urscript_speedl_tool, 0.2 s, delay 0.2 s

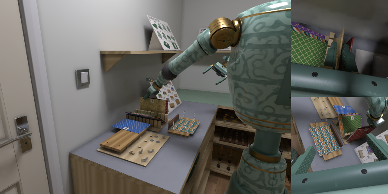R 452 177 1211, -81 50 -31, -57 -54 62, 110. L 1 345 1304, -60 73 33, 47 -2 88, 13. Base. Camera 507, 0 25 97, 100 0 0

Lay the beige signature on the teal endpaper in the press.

speedl(in_tool([0.000, 0.000, 0.000, 0.00, 0.00, 0.00]), a=5) # right
rq_move(0) # right
speedl(in_tool([0.002, 0.001, 0.001, 0.00, 0.00, 0.00]), a=5) # left
rq_move(254) # left
set_base([0.000, 0.000, 0.00])
